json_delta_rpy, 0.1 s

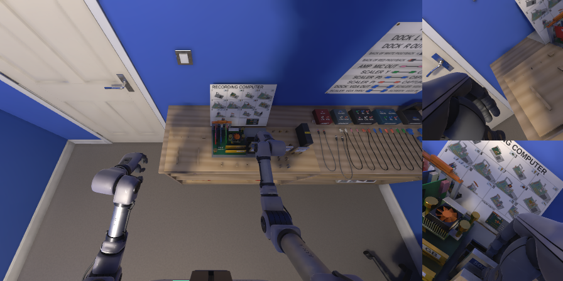R 571 -287 114, 4 2 -100, 100 0 4, 10, tips 14 34 124, 21 59 126, 5 59 125, -12 43 56, -28 40 51. L 391 330 246, 0 0 -100, -100 -3 0, 21, tips 15 -29 125, 22 -65 125, 5 -64 125, -11 -40 66, -27 -37 59. Base. Head 0 66. Camera 220 0 926, 41 0 -91, 0 -100 0

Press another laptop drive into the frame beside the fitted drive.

{"right": {"position": {"x": 0.4, "y": 0.0, "z": -0.1}, "grip": 0.17, "thumb": {"thumb_x": 1.0, "thumb_y": 0.0, "thumb_z": -0.1}, "ring": {"ring_x": 0.0, "ring_y": -0.1, "ring_z": 1.3}, "little": {"little_x": 0.0, "little_y": -0.1, "little_z": 1.2}}, "left": {"grip": 0.21}}
